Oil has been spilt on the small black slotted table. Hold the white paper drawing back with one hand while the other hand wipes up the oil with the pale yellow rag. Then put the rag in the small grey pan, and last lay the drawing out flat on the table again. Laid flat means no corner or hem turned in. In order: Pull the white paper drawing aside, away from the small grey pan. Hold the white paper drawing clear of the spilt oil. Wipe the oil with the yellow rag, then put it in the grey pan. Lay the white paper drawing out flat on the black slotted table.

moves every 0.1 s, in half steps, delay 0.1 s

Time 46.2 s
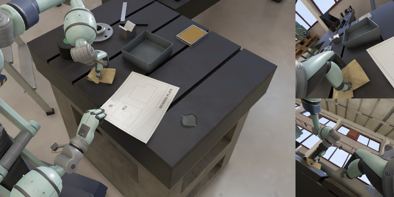C549 R461721419545544578522410538000t515540626i517553626m506544566r490542559e383713311 L454728483501600502476503403045t514485624i521425625m504425625r488424622e420662533

Lt501495500i500505500m500505500r500505500
Li500505500m500505500r500505500
Lt500495500i500505500m500505500r500505500
Lt500495500i500505500m500505500r500505500
Lt500495500i500505500m500506500r500506500
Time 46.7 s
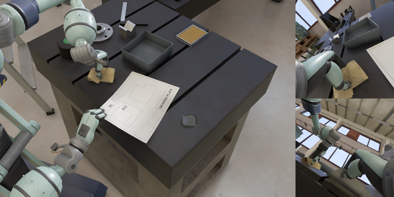C549 R461721419545544578522410538000t515540626i517553626m506544566r490542559e383713311 L454728483501600503476503403036t515483624i521433625m504431626r488431622e420662533

Lt500494500i500505500m500506500r500506500
Li500506500m500507499r500506500
Lt500498500i500506500m500507499r500506500
Li500506500m500507499r500506499
Li500507500m500507500r500506499
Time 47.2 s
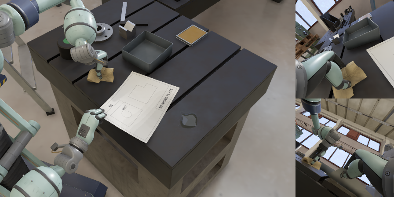C549 R461721419545544578522410538000t515540626i517553626m506544566r490542559e383713311 L454728483501600503476503403028t514482625i521440626m504437626r487439622e420662533

Li500507499m500507499r500506499
Li500508499m500507499r500505500
Li500508499m500507499r500505500
Li500507499m500507499r500505500
Li500507498m500507499r500506500
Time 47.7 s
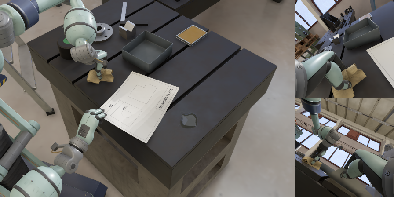C549 R461721419545544578522410538000t515540626i517553626m506544566r490542559e383713311 L454728483501600502476503403023t514484625i521447626m504444627r487446622e420662533

Lm500508499r500506500
Lt501489499m501504498
Lt502474495i498511495m501507496
Lt503461489i497518491m501510494
Lt504457485i497520489m501512493
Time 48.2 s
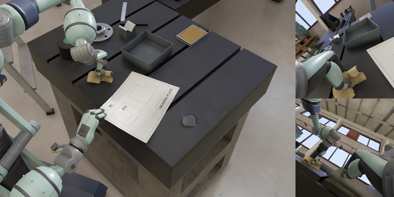C549 R461721419545544578522410538000t515540626i517553626m506544566r490542559e383713311 L454727483501600502476502403016t515482625i521453624m504449626r487452622e420662533

Lt504458486m501512494
Lt504459485m502512494r502505498
hold
Lt503458485m503512495
Lm502512494
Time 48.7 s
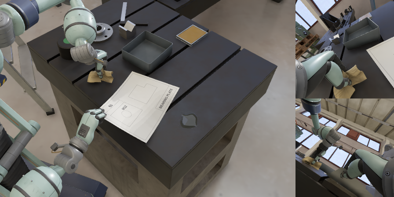C549 R461721419545544578522410538000t515540626i517553626m506544566r490542559e383713311 L454727483501600502476502403011t517478624i521453625m503451625r488454621e420662533

hold
Lt501459484
hold
L502490501500500500500r500502499
L506466502497500500500
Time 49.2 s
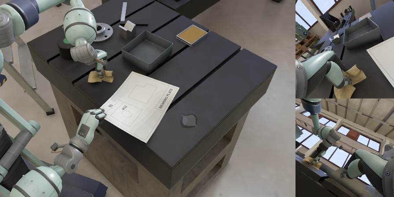C549 R461721419545544578522410538000t515540626i517553626m506544566r490542559e383713311 L454727483500600502476502403010t518477625i521452625m504451626r489455621e420662533

L520448497496504499500
L532438491496510499500e522480487
L542436484497516500500t501465485e531476481
L549436481499520502500e536476475
Re512488504 L536454485500516500500e532484477
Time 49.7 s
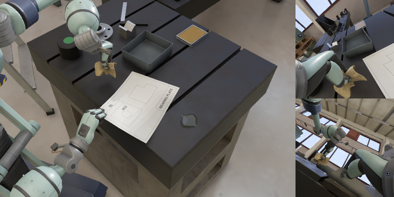C549 R461721419545544578522410538000t515540626i517553626m506544566r490542559e383713311 L463713480499600499467499406003t518471624i521452625m504454625r488456620e420657533

hold
hold
L496498502
hold
hold
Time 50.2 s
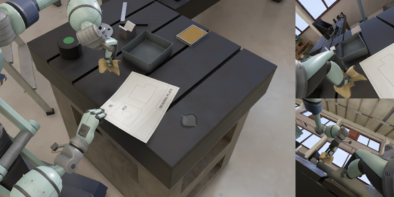C549 R461721420545544578522410538000t515540626i517553626m506544566r490542559e383712311 L466709479499600499463499407003t519471624i521452625m504454625r488456620e422655532

L527500477501514498500
L553500455504530495500
L565500446503536492500
L565500446503536492500e551492451
L562500446503536492500
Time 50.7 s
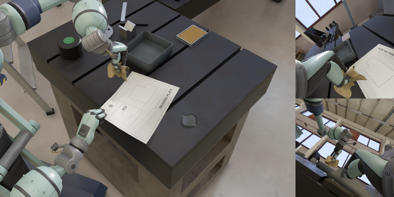C549 R461721419545544578522410538000t515540626i517553626m506544566r490542559e383712311 L478709470503600501444502417003t519471624i521452625m504455625r488456620e429655526

L562498446503536492500
L562498446503536492500
L562500446503534492500
L562500446503534492500
L564500448503536492500e535500456
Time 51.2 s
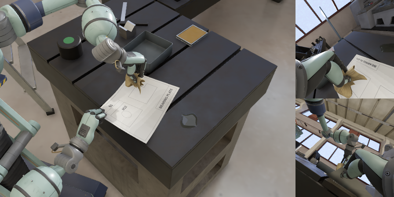C549 R461721419545544578522410538000t515540626i517553626m506544566r490542559e383713311 L496709455509600503421509440002t519471624i521452625m504455625r488456620e438654517

L562500449503536492500e532498457
L561500448503536492500e533500452
L561502448503536492500e531502451
L564498448502536491500
L564498448503536492500
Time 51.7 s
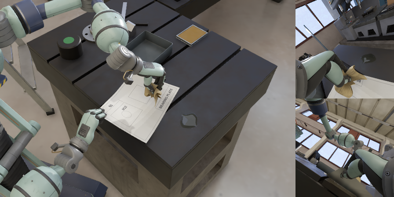C549 R461721419545544578522410538000t515540626i517553626m506544566r490542559e383713311 L514710441516599503406516470002t520470624i521452625m504455624r488456620e445653508

L562498449503534492500
L557508453502534491500
L554518458502534491500
L550530462500530493500e525518449
L545542466499524494500
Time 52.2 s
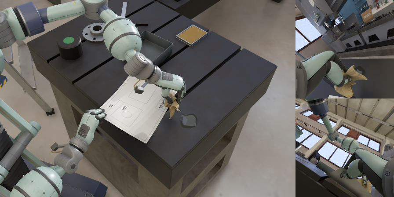C549 R461721419545544578522410538000t515540626i517553626m506544566r490542559e383713310 L531712427523597500403523501002t520470624i521451625m504455624r488456620e450655499

L540550470498522496500
L532556477498520496500
L520546487498512496500
L505534496
L496522502
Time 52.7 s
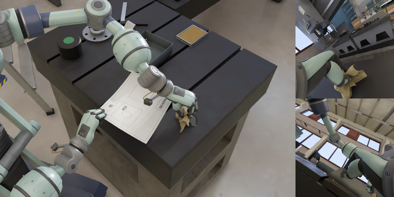C549 R461721419545544578522410538000t515540626i517553626m506544566r490542559e383713311 L541724421526596496405526517002t520470624i521451625m504455624r488456620e453661492

hold
hold
hold
hold
hold
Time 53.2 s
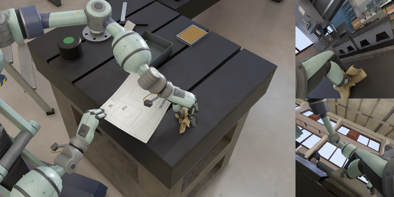C549 R461721419545544578522410538000t515540626i517553626m506544566r490542559e383713311 L541725420527596496405527517002t520470624i521451625m504455624r488456620e453662491

hold
L493510500
L490510490
L493510482
L501510481
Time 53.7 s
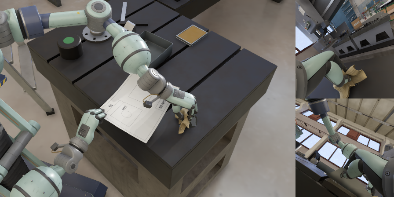C549 R461721419545544578522410538000t515540626i517553626m506544566r490542559e383713311 L540725419527596496405527517002t520470624i521451625m504455624r488456620e453662490

L511508486
L518508489
L522508497
L522508507
L519508519
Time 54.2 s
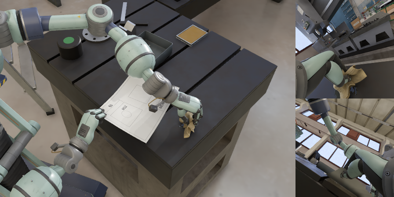C549 R461721419545544578522410538000t515540626i517553626m506544566r490542559e383713311 L546726415526596496405526518002t520470624i521450625m504455624r488456620e455663484

L513508527
L503508532
L491508536
L478508533
L468510526
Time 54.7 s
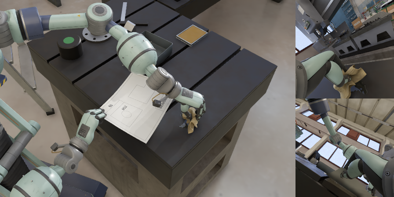C549 R461721419545544578522410538000t515540626i517553626m506544566r490542559e383713311 L548726421526596496405527517002t520469624i521450625m504455624r488456620e454663487

L461510516
L456510505
L460510493
L468510479
L480510470
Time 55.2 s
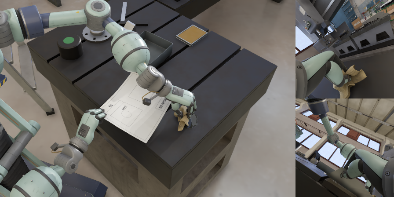C549 R461721419545544578522410538000t515540626i517553626m506544566r490542559e383713311 L539726422527596496405527517002t520469624i521450625m504455624r488456620e452664493

L495508466
L511508468
L523508472
L531508485
L537508497
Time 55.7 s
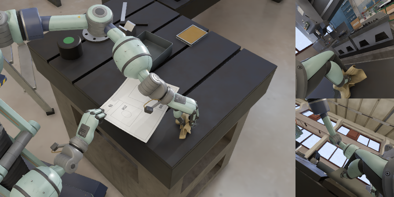C549 R461721419545544578522410538000t515540626i517553626m506544566r490542559e383713311 L542726413526596496405527518002t520469624i521450625m504455624r488456620e455665486

L534508511
L529508521
L521508535
L511508543
L496508546
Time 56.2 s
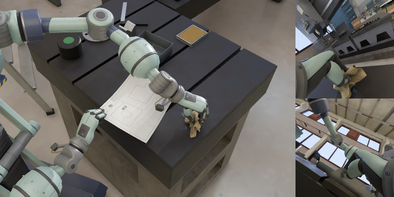C549 R461721419545544578522410538000t515540626i517553626m506544566r490542559e383713311 L551726417526596496405527518002t520469624i521450625m504455624r488456620e456665482

L480510545
L469510539
L460508530
L454510518
L452510507
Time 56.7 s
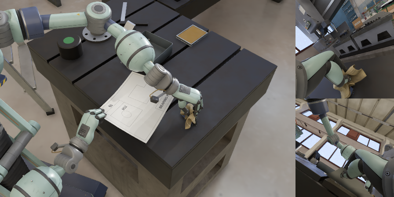C549 R461721419545544578522410538000t515540626i517553626m506544566r490542559e383713311 L545726425527596496405527517002t520469624i521450625m504455624r488456620e453665492

L454510496
L458510486
L465510477
L474510468
L486508462
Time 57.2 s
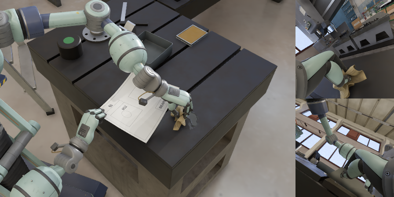C549 R461721419545544578522410538000t515540626i517553626m506544566r490542559e383713311 L536726422527596496405527517002t520469624i521450625m504454624r488456620e451666496

L501508461
L515508463
L524508471
L521508481
hold
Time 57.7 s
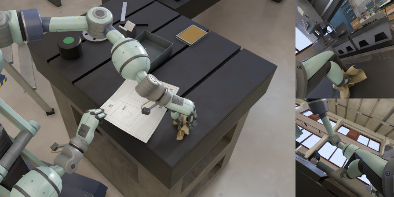C549 R461721419545544578522410538000t515540626i517553626m506544566r490542559e383713311 L540726412526596496405527517002t520469624i521450625m504455624r488456620e454667487

hold
hold
L504508501
L521510498496498502500
L533510499
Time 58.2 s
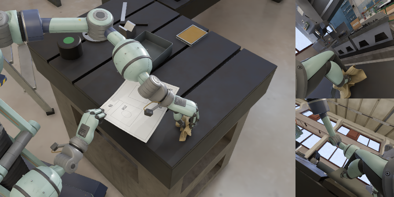C549 R460721419545544578522410538000t515540626i517553626m506544566r490542559e383713311 L542726411526596496405527517002t520469624i521450625m504455624r488456620e455668484

L535508506
L534508518
L531508525
L524508535
L513508542
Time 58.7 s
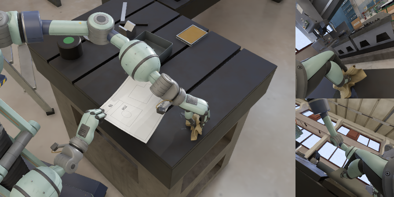C549 R461721419545544578522410538000t515540626i517553626m506544566r490542559e383713311 L552726413525597495405526517002t520469624i521450625m504455624r488456620e456668479

L503508547
L492510548
L480510545
L470508540
L461510533
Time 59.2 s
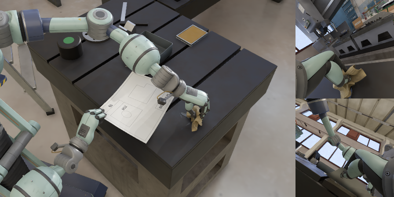C549 R461721419545544578522410538000t515540626i517553626m506544566r490542559e383713311 L551726424526596495405527517002t520469623i521450625m504455624r488456620e454668486

L457510525
L455510517
L451510509
L453510500
L456510492
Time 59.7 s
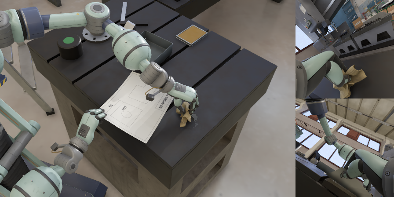C549 R461721419545544578522410538000t515540626i517553626m506544566r490542559e383713311 L541726427526596495405527517002t520469623i521450625m504454624r488456620e450669496

L460510483
L466510475
L474510468
L483508463
L495508459
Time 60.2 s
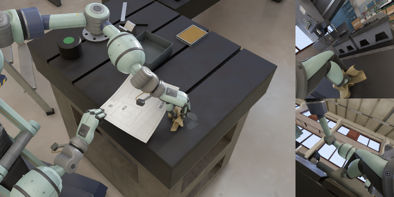C549 R461721419545544578522410538000t515540626i517553626m506544566r490542559e383713311 L534726421526596495405527517002t520469624i521450625m504454624r488455620e450670497

L507510460
L518508466
L527508473
L531508481
L536508489
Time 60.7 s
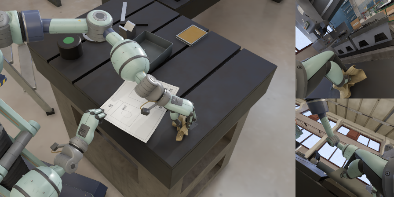C549 R460721419545544578522410538000t515540626i517553626m506544566r490542559e383713311 L539726411526597495405526517002t520469624i521450625m504455624r488456620e453671487

L537508497
L537508507
L535508516
L531508523
L526508532
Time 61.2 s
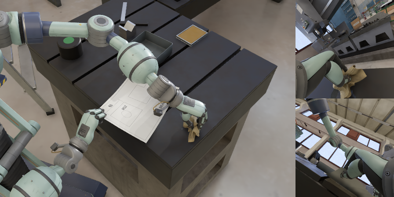C549 R460721419545544578522410538000t515540626i517553626m506544566r490542559e383713311 L549726411525597495405526517002t520469624i521450625m504455624r488456620e455671479

L519508539
L508508546
L497508548
L486508547
L475508544
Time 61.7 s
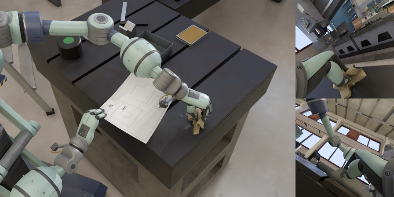C549 R461721419545544578522410538000t515540626i517553626m506544566r490542559e383713311 L553726420526596495405526517002t520469624i521450625m504455624r488456620e455671483

L465508537
L459510529
L465510521
L479508512
hold
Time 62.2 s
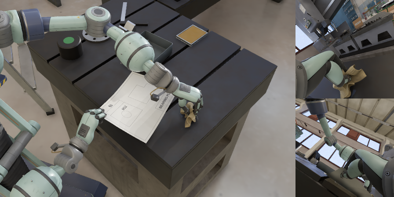C549 R461721419545544578522410538000t515540626i517553626m506544566r490542559e383713311 L546726427526596495405527517002t520469623i521450625m504455624r488456620e451671493

hold
hold
hold
L494486505
L494464508500498503500
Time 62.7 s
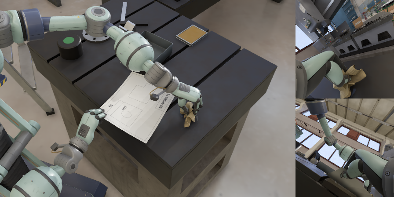C549 R461721419545544578522410538000t515540626i517553626m506544566r490542559e383713311 L546726427526596495405526517002t520469624i521450625m504455624r488456620e451671494

L493452522
L490454540502500501500
L487462555e492480521
L488470560
L490482540
